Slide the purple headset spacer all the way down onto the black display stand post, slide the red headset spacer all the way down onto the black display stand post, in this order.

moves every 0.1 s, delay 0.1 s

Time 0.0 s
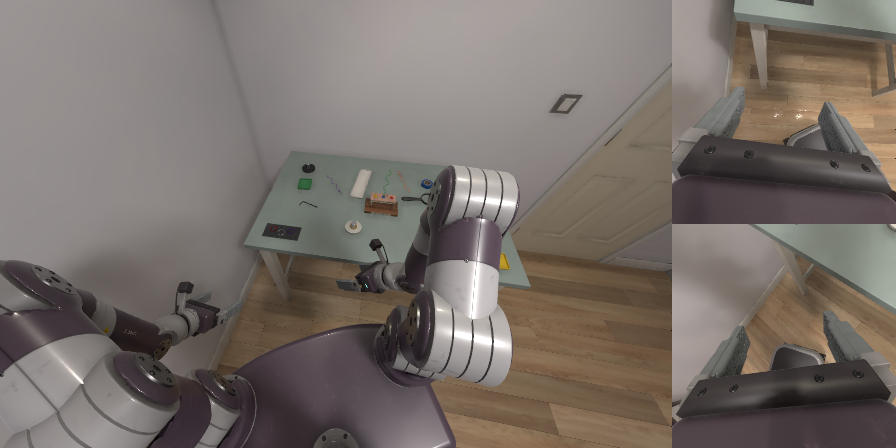C551 R515664331441573536571525565094e548554304 L419674313517574566597500475094e417562269

hold
B503498500
B512493499
R501500501 L501500501 B524486498
B536480496
B545475496
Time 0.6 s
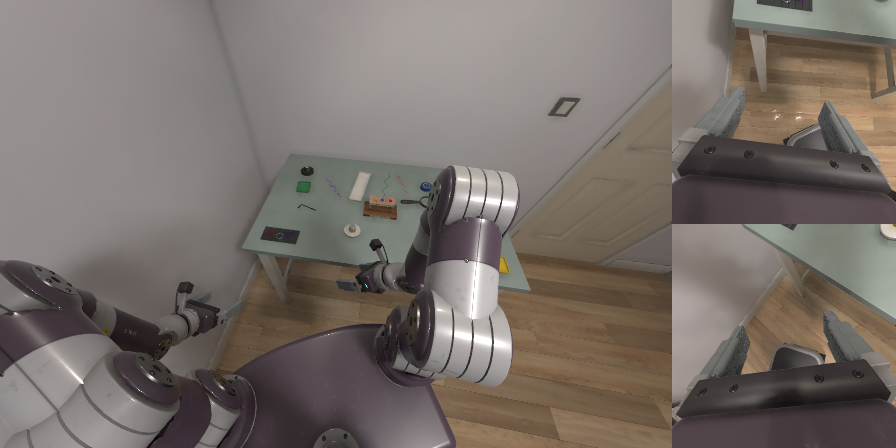C550 R515664333442572537572524565094e548554304 L419673314517573566597500475094e417562269

L501500504 B551471495
B555469495
B555469495
B552471495
B546473495
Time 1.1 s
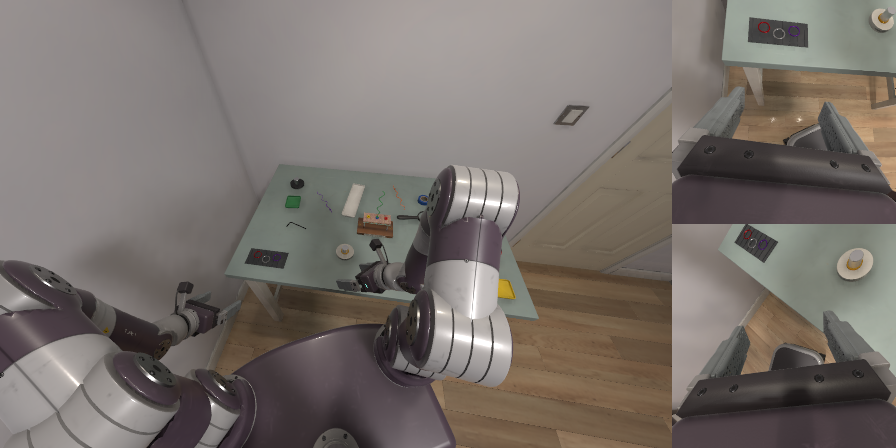C551 R515664331441573536571525565094e547554300 L418674312517574565597500475094e416562265

B538478496
B527485498
B515492499
hold
hold
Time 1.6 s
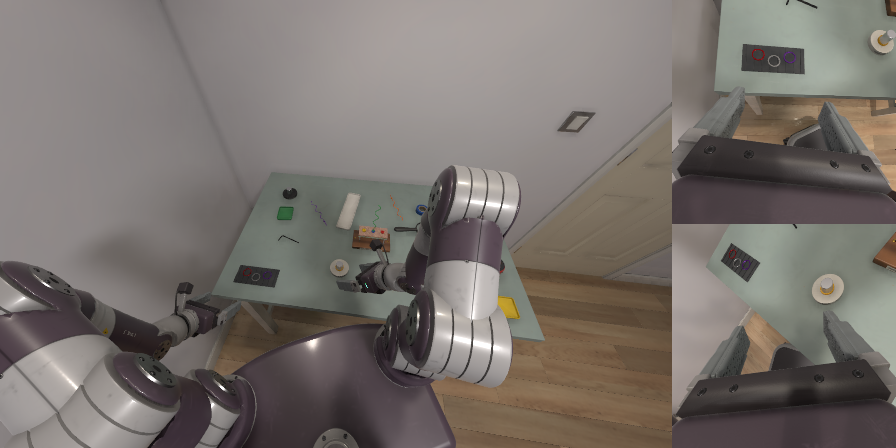C551 R515665330441573536571525565094e548554301 L418674311517574565597500475094e416562266

hold
hold
hold
hold
hold
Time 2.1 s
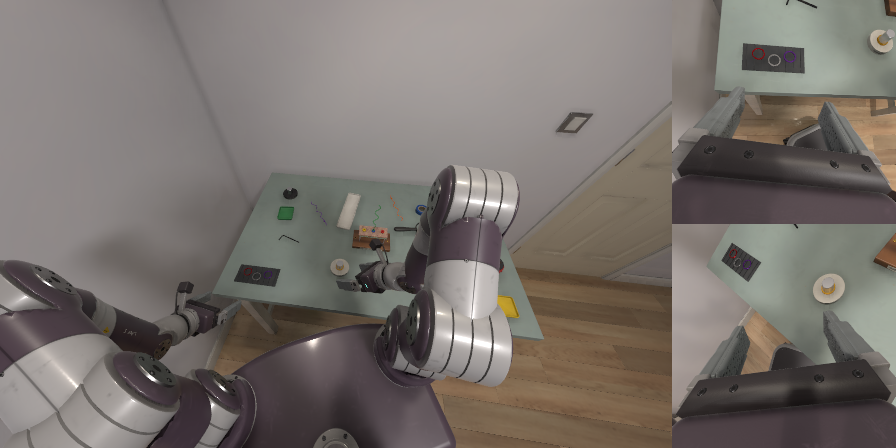C551 R515664331441573536571525565094e548554303 L419674312517574565597500474094e417562268

hold
R493500504500498499500
R485502512500496497496
R474504520500493495500
R466506524500490494497
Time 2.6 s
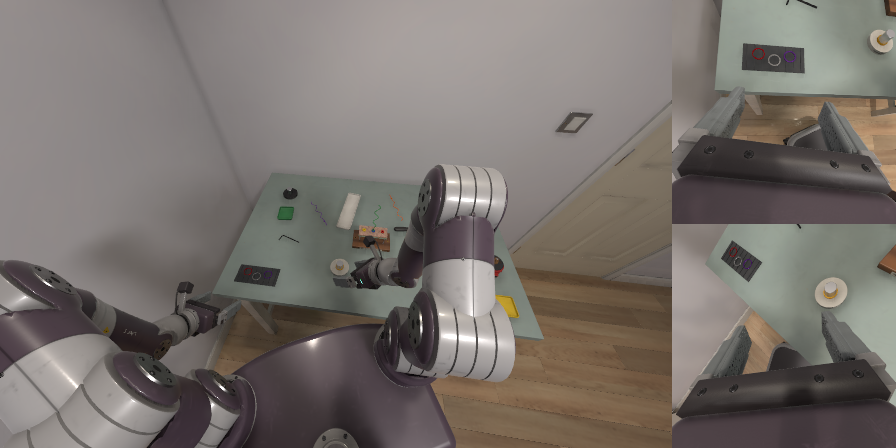C551 R510665335442574534570523568090e545554305 L418673313517574566597500475094e417562269

R461507526500489494500
R459508526501490494500
R457510523501490495500
R456511521501490495495
R455514518501490494500
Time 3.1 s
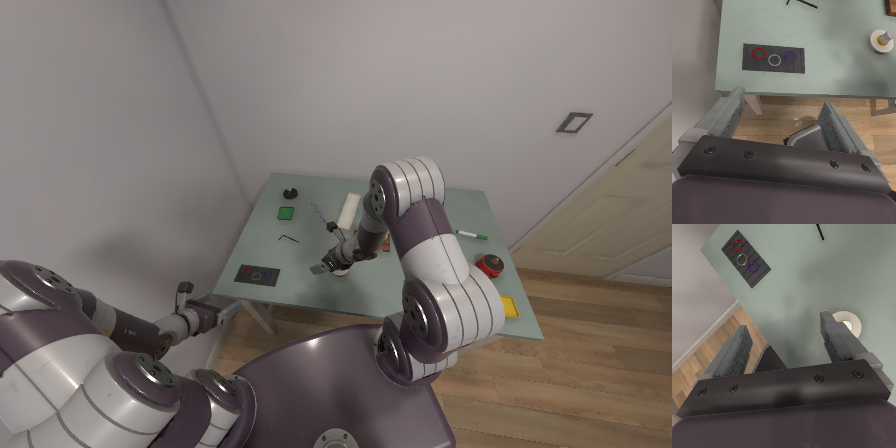C551 R489670347446581523558516580081e530558313 L419674312517574565597500475094e417562268

R455516516501490494495
R455517513502491495500
R455518511502491496495
R455519508502491496500
R455520506502491495500
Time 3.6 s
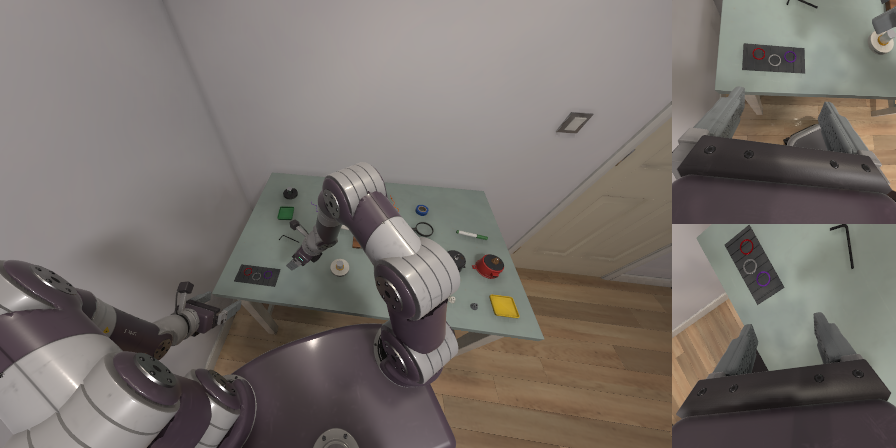C551 R465680355451586515544509589072e512567321 L419674312517574565597500475094e417562268

R455521504502491496500
R455522503503491496500
R456524501503492496500
R458525500503492496500
R464524500502493497500
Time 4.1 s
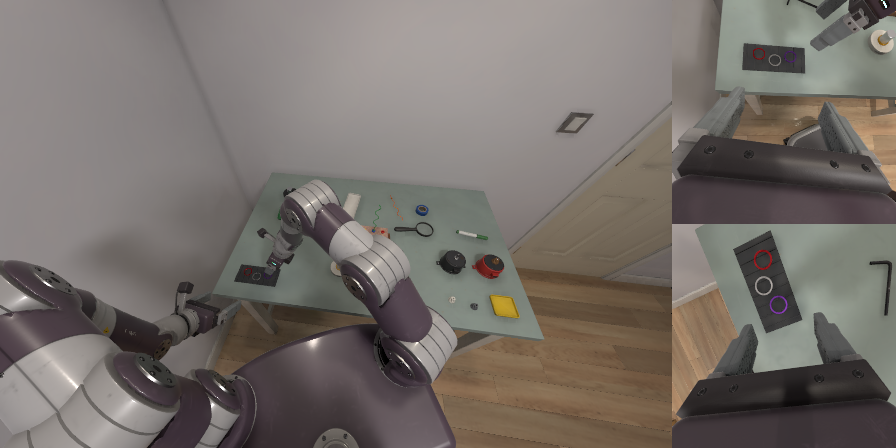C551 R441692356457590511530503595072e493580325 L419674312517574565597500475094e417562268

R473523500502495498500
R483521500501497500500
R491518500
R497510501
hold
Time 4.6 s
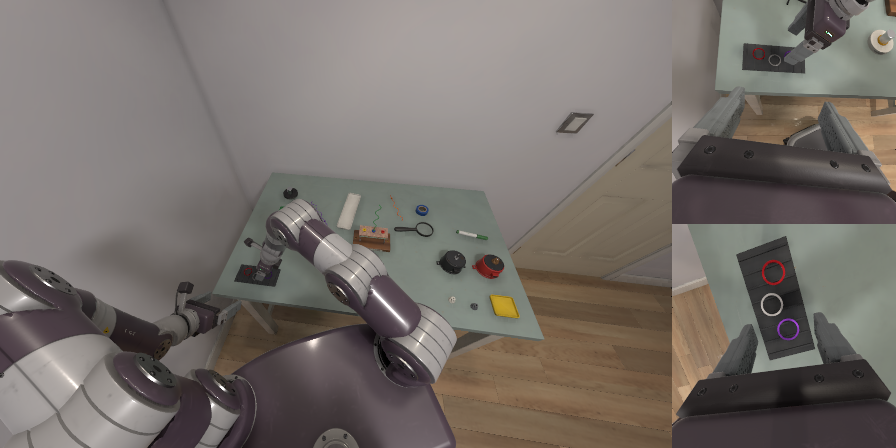C551 R431704356459591509523500597072e484594325 L419674312517574565597500475094e417562268

hold
hold
R501499499
R501500499500500500484
R501506499
R501513500500499500477
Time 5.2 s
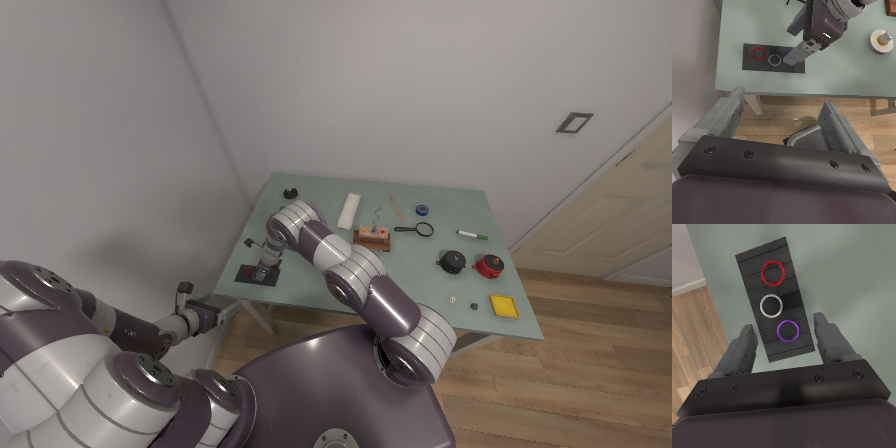C551 R430704356459591510523500597064e483595325 L419674312517574565597500475094e417562268

R501515500501498500500
R500514500
R500508500500499500500
hold
hold
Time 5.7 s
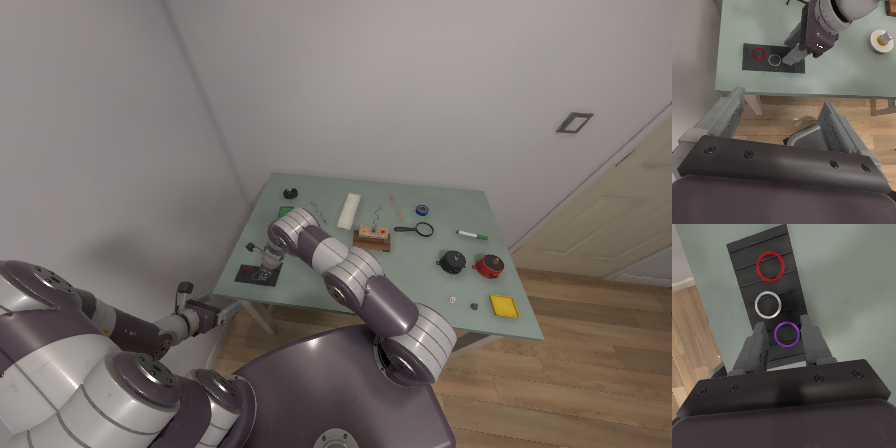C551 R430711356459591509521500598041e483602326 L419674312517574565597500475094e417562268

hold
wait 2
R502498499
hold
R502498499
hold
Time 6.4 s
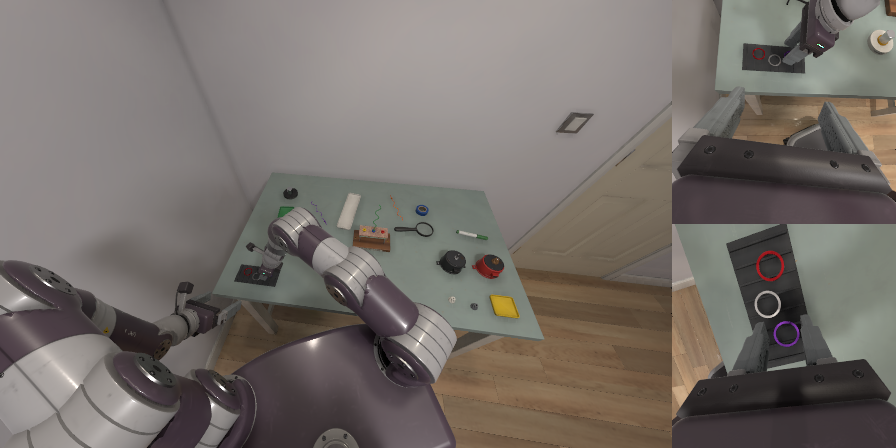C551 R430711356459591509521500598041e483601326 L419674312517574565597500474094e417562268

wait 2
R501500499
R501501499
R501502499
R501502500
R501502500
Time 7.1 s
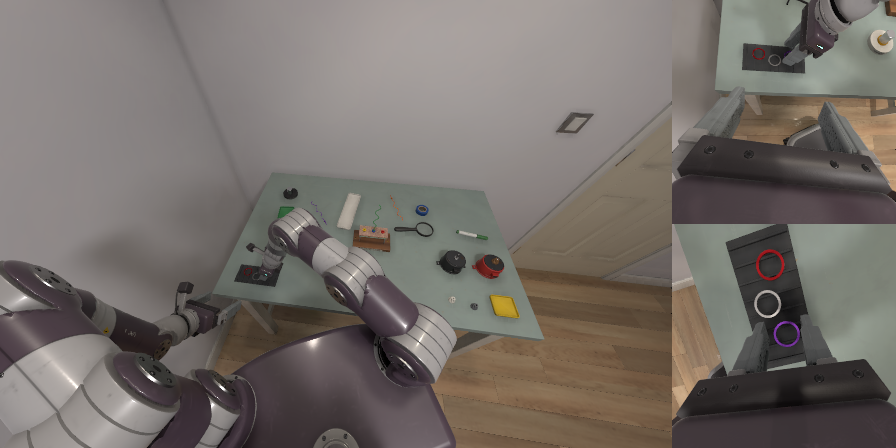C551 R430712356459591509521500598041e483602326 L419674312517574565597500474094e417562268

R501502500
R501502499
R501502499
hold
R501500499
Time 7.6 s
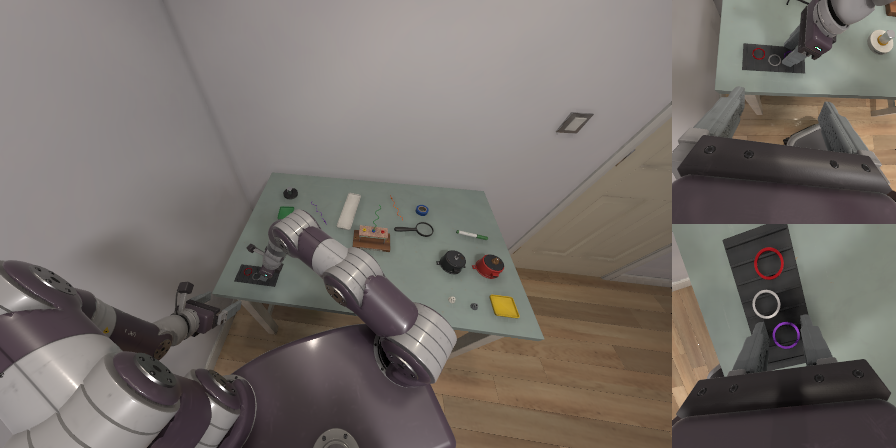C551 R430713356459591509521500598041e482604326 L419674312517574565597500474094e417562268

R501499500500500500490
hold
hold
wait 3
R501489499500500500490
R502476500 L501499501
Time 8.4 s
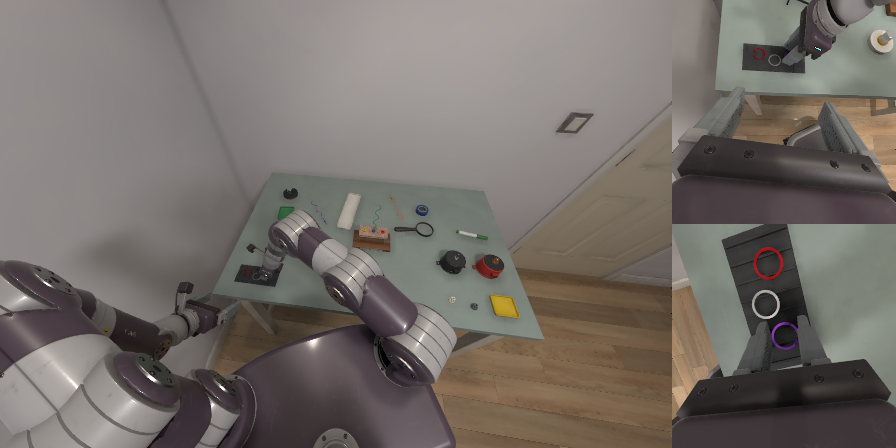C551 R430713356459591509521500598034e482604326 L419674312517574565597500474094e417562268

R506464505501502501500 L499500508498499500500
R513459513500504501500 L497502519496498500493
R525465524500506500500 L494505532494496501500
R534475533500508499500 L492508541493495501490
R540482537500510500500 L492511547492494502500
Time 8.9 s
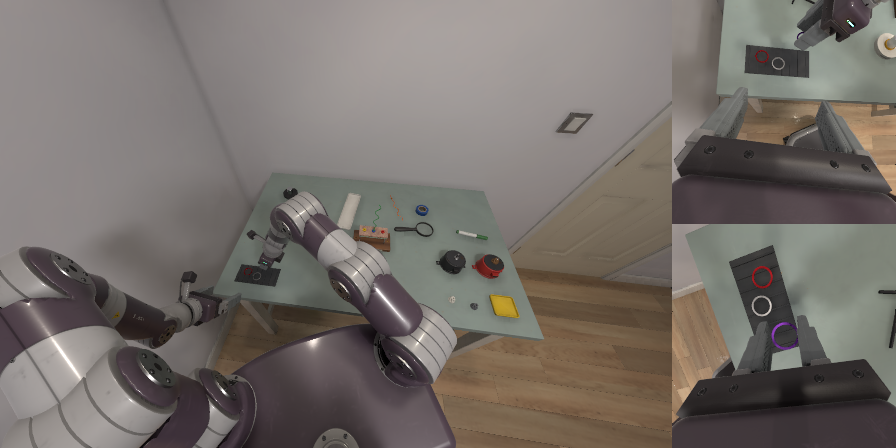C551 R435697362459590512526500597034e488589328 L417675320515577562597499477087e419562275

R543486536500510500500 L492515548492494502491
R544489534500510500500 L494518546492495502500
R543491531500510500500 L496522545493495502500
R535494524500509499500 L498525544493494502500
R526497516500506499500 L498527542493494502500
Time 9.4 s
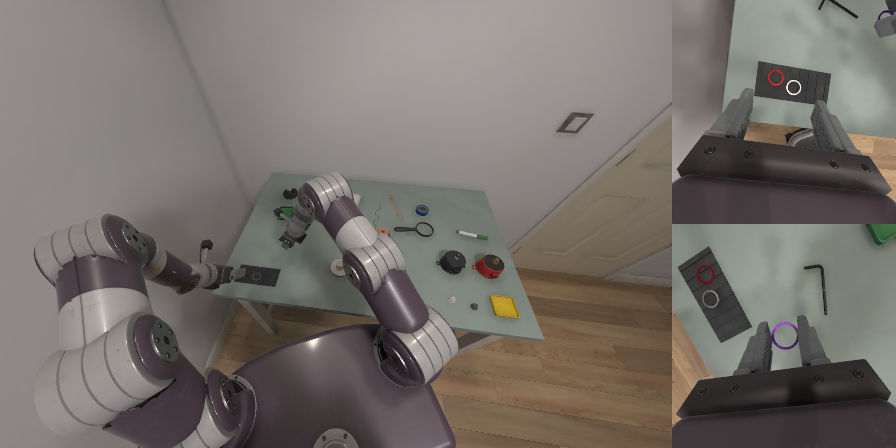C551 R455690381461590518543500590034e501583336 L412685344508586550599498486074e421570293

R514499508 L499528535494496502500
R505499502501501500500 L499528527496497502500
L500525516
L500520507500499501500
R501499498 L500511501
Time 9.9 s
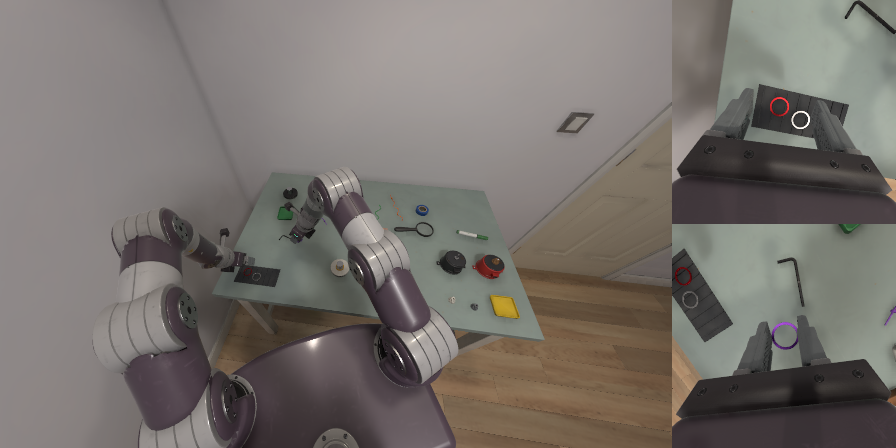C551 R462689385463590521548500588034e505582337 L412700360503591542600499493074e422584308

hold
hold
hold
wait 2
L501498499
hold
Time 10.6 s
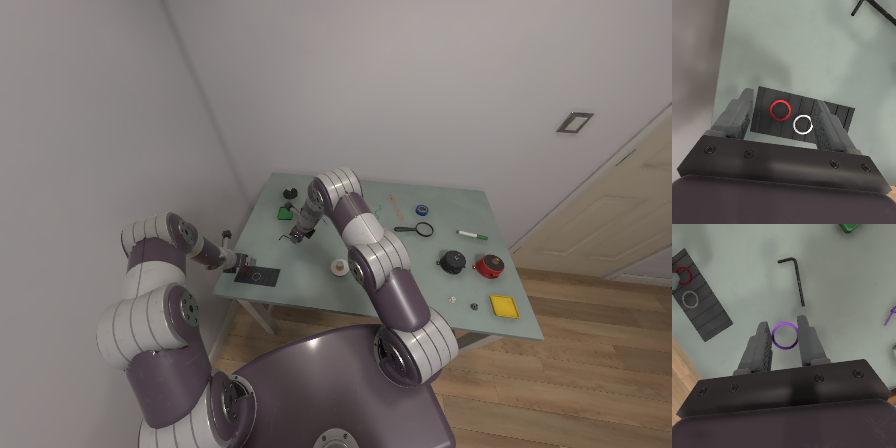C551 R462689385463590521548500588034e505582337 L411703361503591542600500493074e422587309

hold
hold
L501510498500500500483
L502521496500499500468
L501525495
L501522496
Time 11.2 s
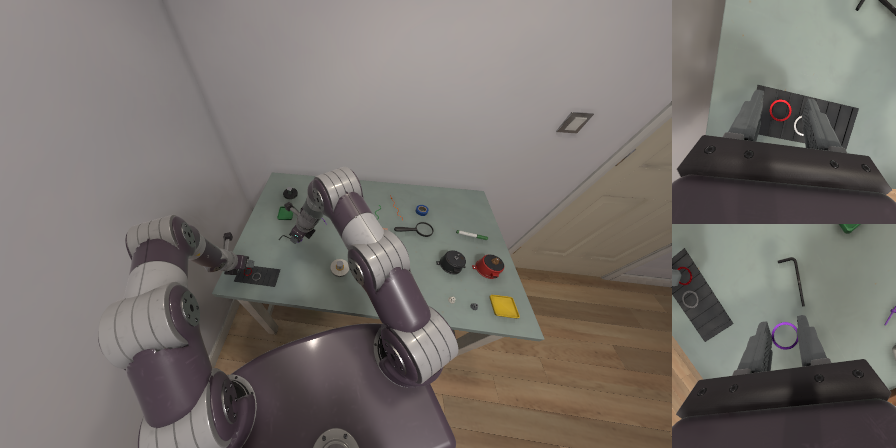C551 R462689385463590521548499588034e504582338 L411707361503591542600500494041e422591309

L501513497
hold
L501499499
hold
hold
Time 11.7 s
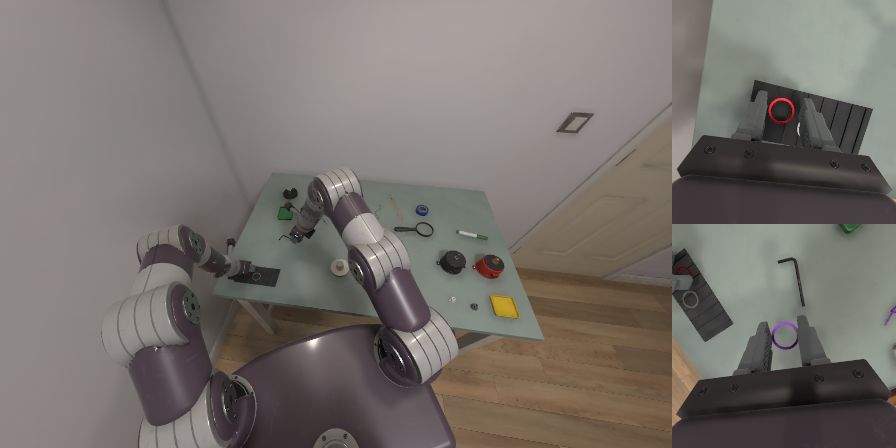C551 R462689385463590521548499588034e505582338 L412714360502591542600500494042e422597309

L500501499
L500503500
L500504500
L501502499
L501501499
L501501499
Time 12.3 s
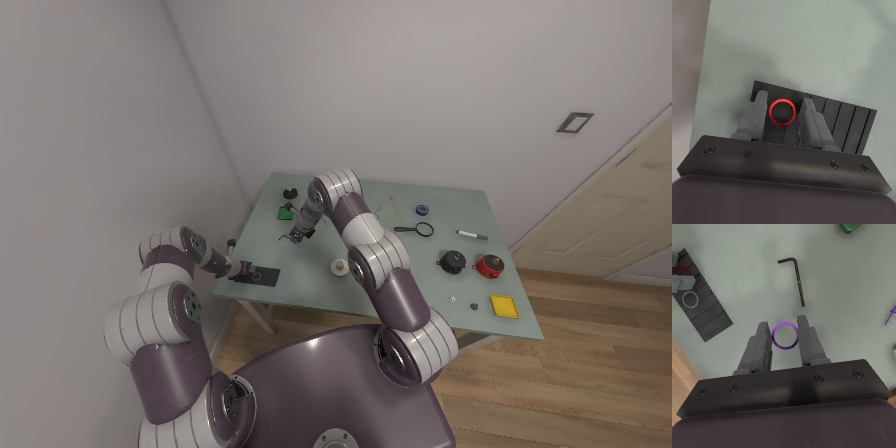C551 R462689385463590521548500588034e505582337 L411715360503591542600500494042e422599310

hold
L501500499
hold
L501499499500500500490
hold
hold
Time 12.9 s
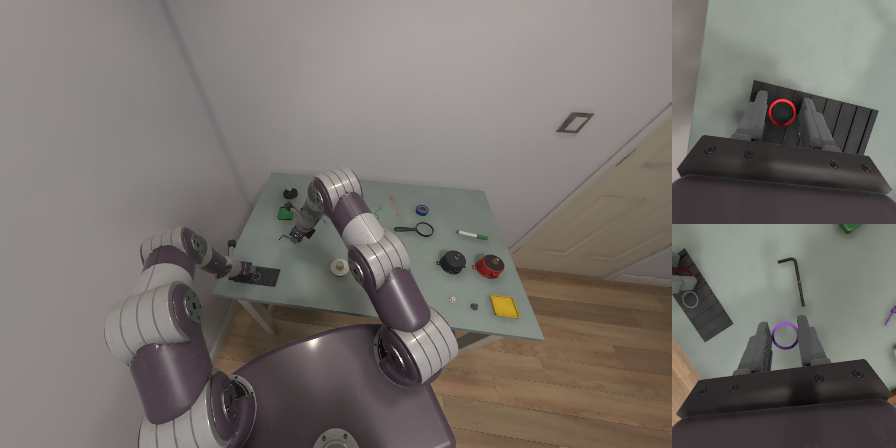C551 R462689385463590521548500588034e505582337 L411716360503591542600500494038e422599310

hold
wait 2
L501490499500500500490
L501478498
L502464496
L505457492
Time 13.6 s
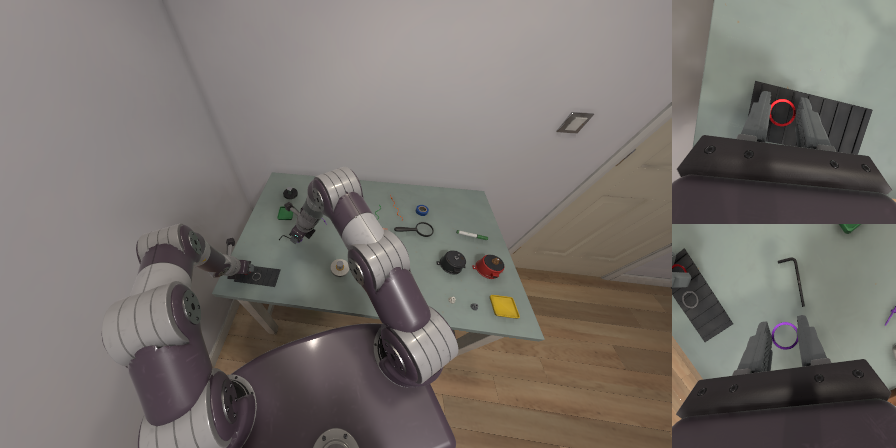C551 R462689385463590521548500588034e505582337 L412712360503591542600500494034e422595309

L511459481500501500500
L516468472500502500500
L516480472500502500500
L512489478
L507496488
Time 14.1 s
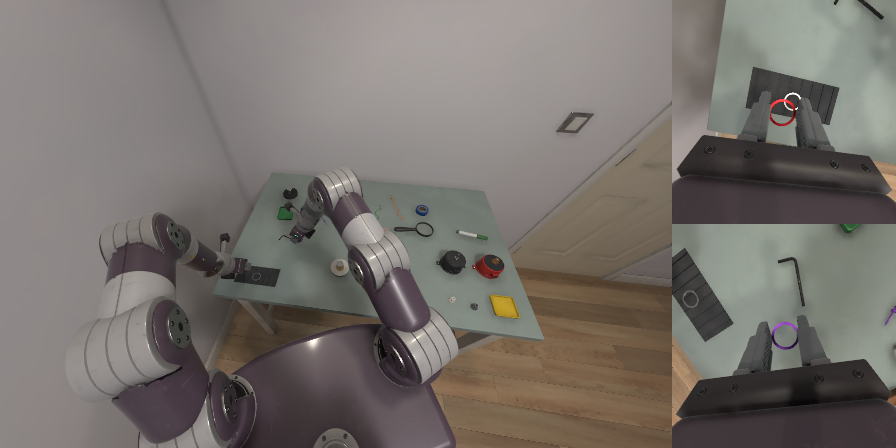C551 R462689385463590521548500588034e504582338 L416694351503590543600501493034e427578300

L503499495
hold
hold
hold
B505500499
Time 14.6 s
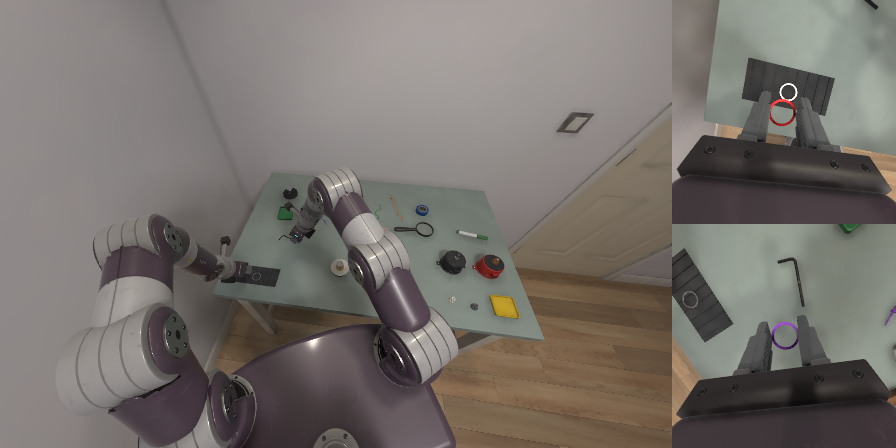C551 R462689385463590521548500588034e505582338 L418693348503591542600500492034e428576298

B513501496
B523501493
B533502491
R500501502499500500500 B541502489
B548503486
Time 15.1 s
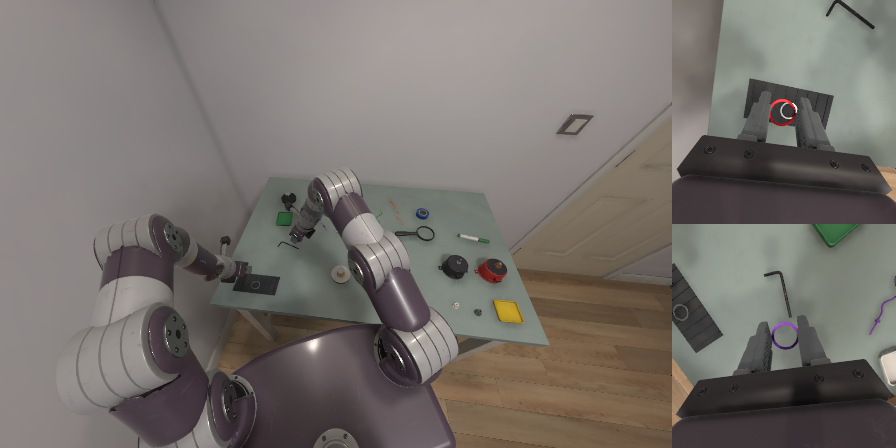C551 R462689386463590521548499588034e504583337 L418693349503590543600500492034e428576297

B554503484
B559503483
B562503483
B563503482
B563503482
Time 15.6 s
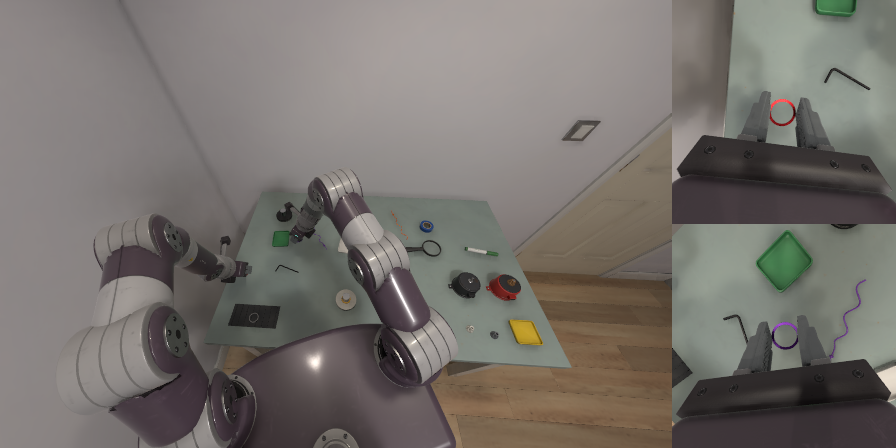C551 R462689386463591520548500588034e505583335 L418693348503591542600500492034e428576295

B561503483
B558503484
B553502485
B546502486
B540502488
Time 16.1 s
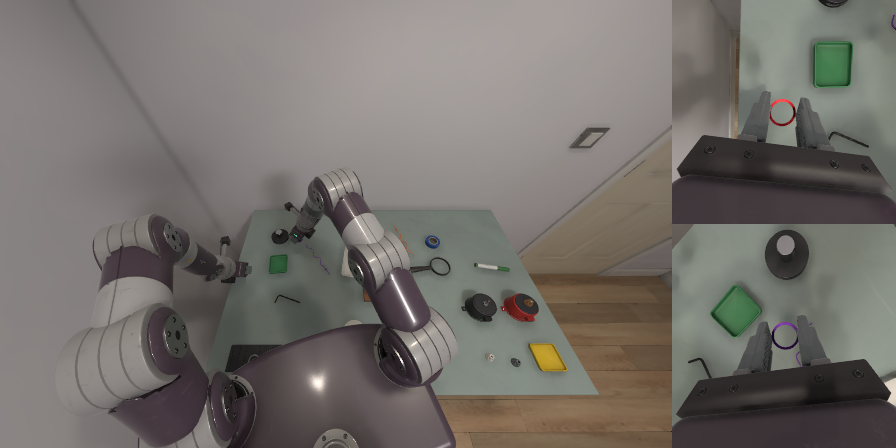C551 R462690385463591520548500588034e506582334 L418693347503591542600500492034e429576295

B531502491
B521501494
B512501497
hold
hold
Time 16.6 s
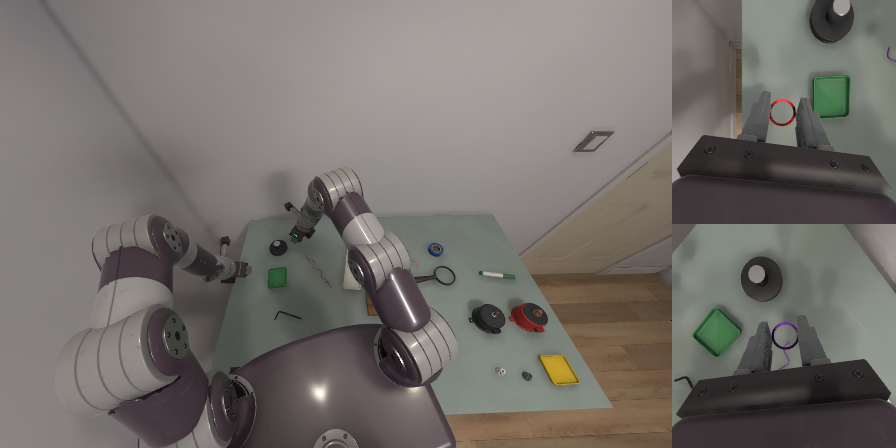C551 R462689385463591520548500588034e505582336 L418693347503591542600500492034e428576297

hold
hold
hold
hold
hold
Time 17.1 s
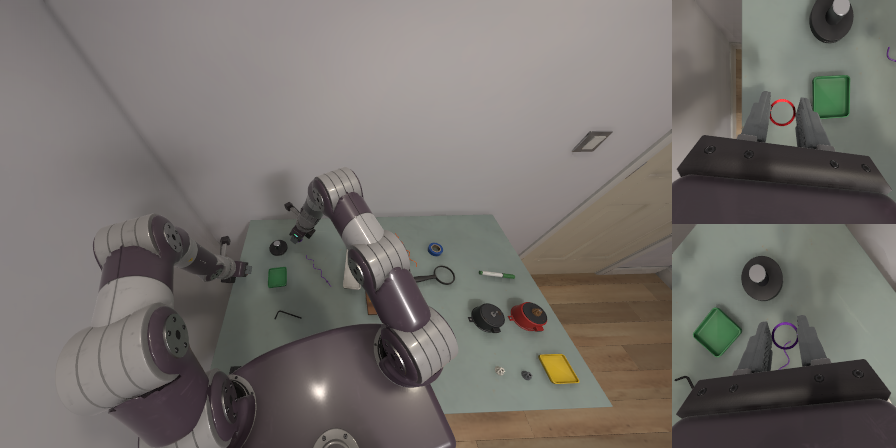C551 R462689385463591520548500588034e505582338 L418693348503591542600500492034e428576298

hold
hold
hold
R492500501500499500500
R481499504500497500500
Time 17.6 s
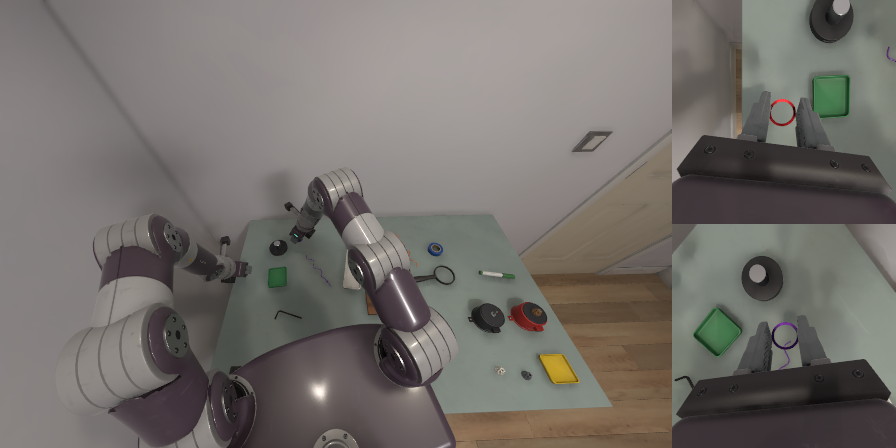C551 R462689385463591520548500588034e505582338 L418693348503591542600500492034e428576298

R468500506500496500500
R459500508500495501500
R454501507500494501500
R455504506501494501500
R468514503501496501500
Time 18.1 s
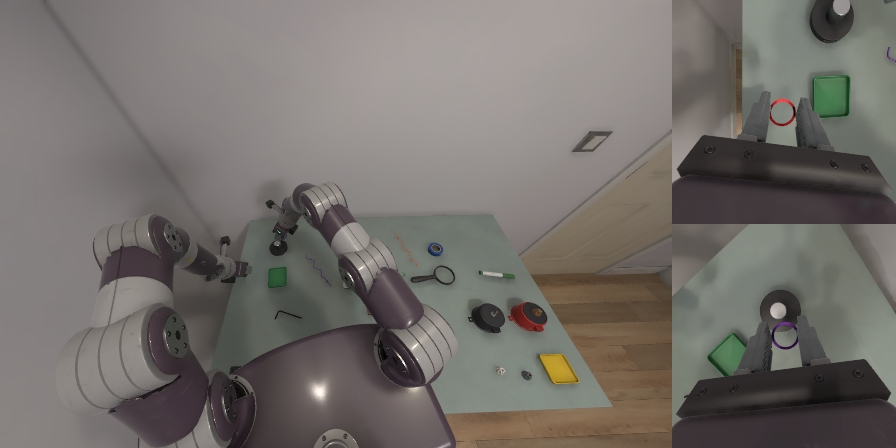C551 R442690389462591516540500592034e497592337 L418693348503591542600500492034e428576298

R483523501
R494525499500499501500
R500520499
R501511499
R501504499
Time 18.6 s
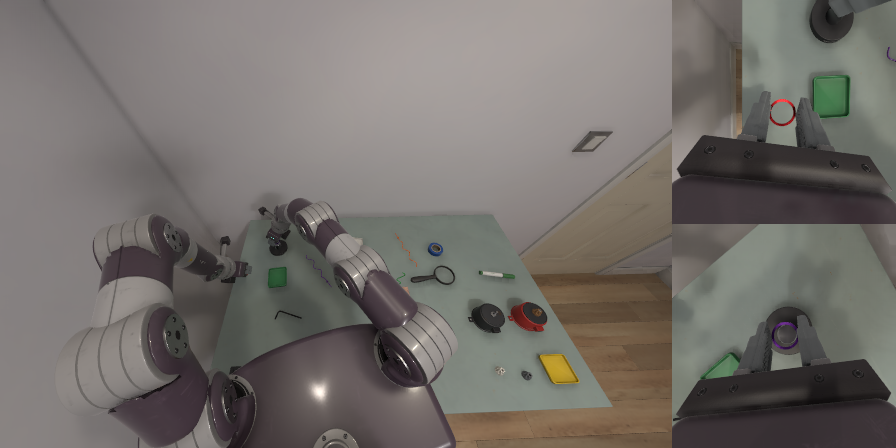C551 R435701389461591515537501593034e492607337 L418693348503591542600500492034e428576298

R501500499
hold
hold
R502501500
R503503500
R502504499
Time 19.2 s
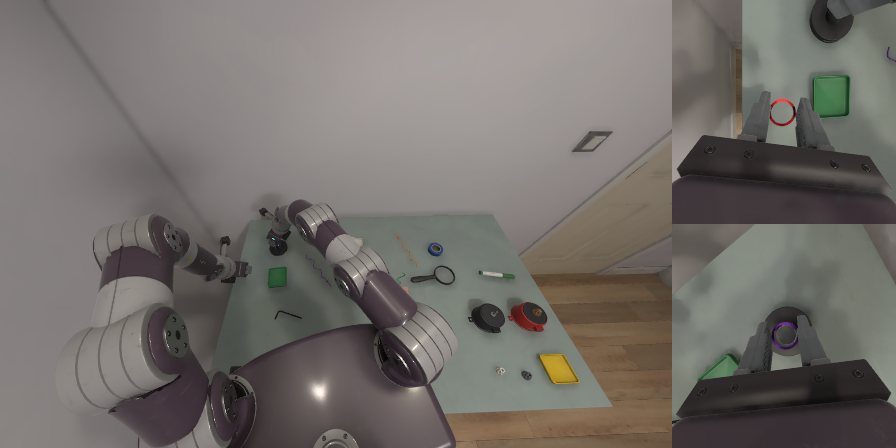C551 R436702390461591515537500593034e492609337 L418693348503591542600500492034e428576298

R501503499
hold
R502500499
R502501499
R501501499
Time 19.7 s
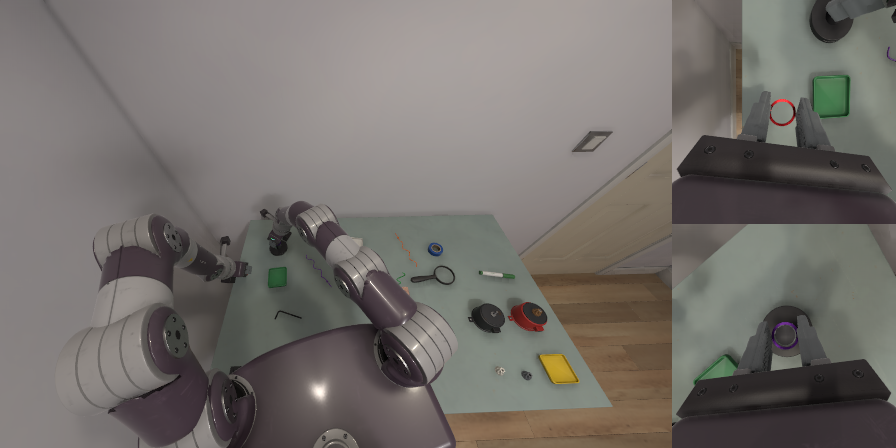C551 R436704390461591515537500593034e493610337 L418693348503591542600500492034e428576298

R501501499
R501501499
R501501499
R501501499
R501501499
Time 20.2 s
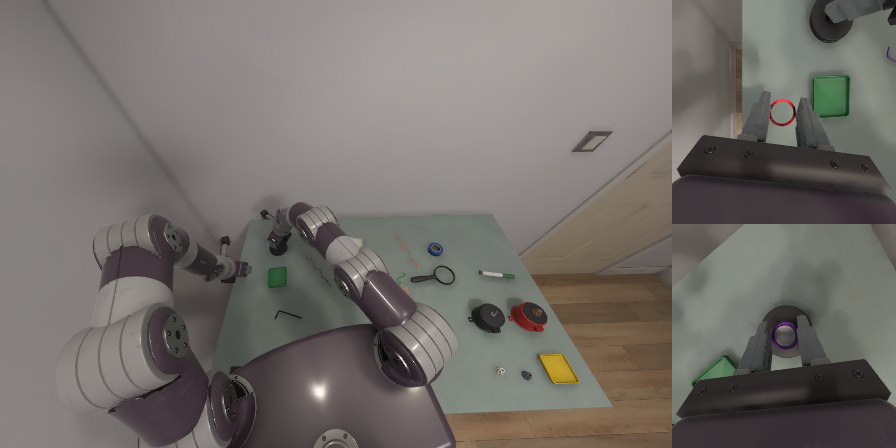C551 R436705390461591515537500593034e493611337 L418693348503591542600500492034e428576298

R501501499
R501501499
R501502499
R501502499
R501503499
